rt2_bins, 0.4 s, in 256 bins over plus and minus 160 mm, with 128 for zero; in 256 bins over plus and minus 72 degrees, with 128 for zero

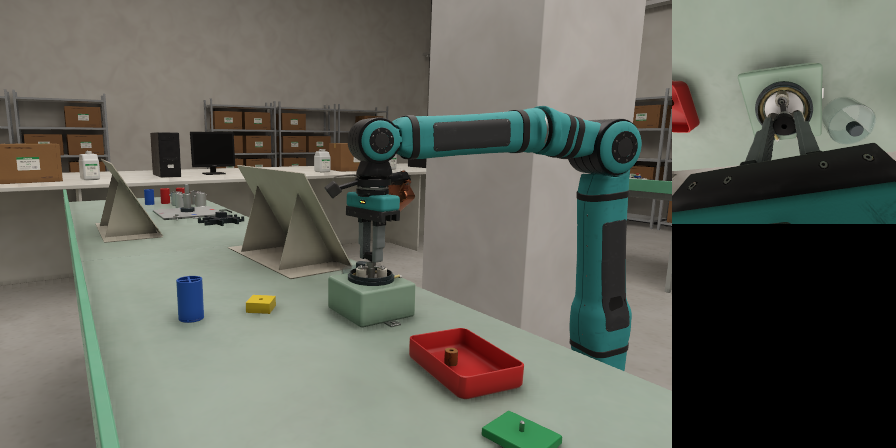R 650 -64 1022, 0 0 -100, 23 -97 0, 28. Camera 1079 773 1248, -38 -91 -17, -92 39 0

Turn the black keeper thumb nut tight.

0 129 129 129 128 128 213 158
